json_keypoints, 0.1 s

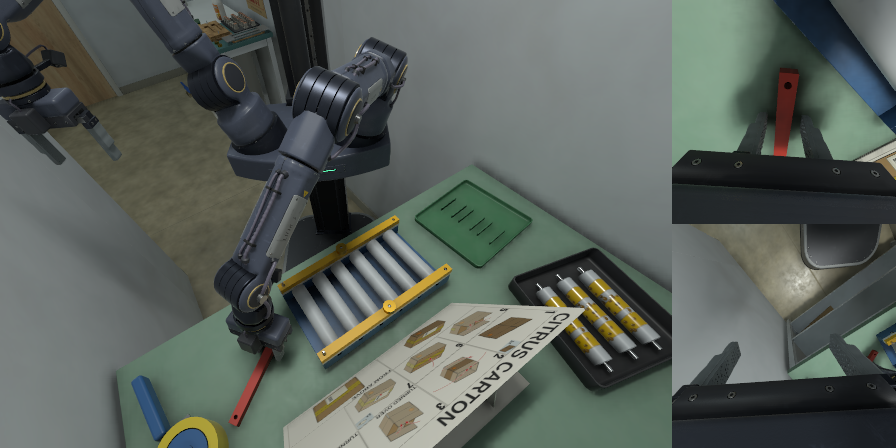R 341 -392 1129, 0 0 -100, 0 100 0, 110. L 622 -68 816, 17 -6 -98, 34 94 0, 40. Base. Camera 810 135 1454, -63 -8 -78, -1 100 -9
{"right": {"points": [341.6, -392.4, 1249.0, 341.4, -457.2, 1128.9, 341.4, -327.2, 1129.2]}, "left": {"points": [602.5, -60.9, 934.5, 632.6, -39.5, 816.4, 612.0, -96.1, 816.3]}, "base": [0.0, 0.0, 0.000]}

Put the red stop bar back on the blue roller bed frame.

{"right": {"points": [341.6, -392.4, 1249.0, 341.5, -457.3, 1128.9, 341.5, -327.3, 1129.0]}, "left": {"points": [602.5, -61.0, 934.7, 625.8, -58.4, 816.6, 618.9, -77.4, 816.5]}}
